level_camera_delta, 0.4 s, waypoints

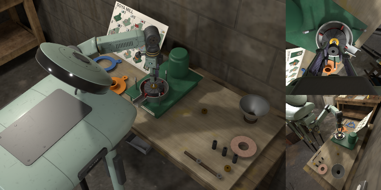R -1 1090 1172, 0 100 0, -28 0 -96, 27. Base. Camera 1285, -4 72 69, 100 5 0

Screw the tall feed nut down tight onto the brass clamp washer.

R502514496500492500473 B500500500
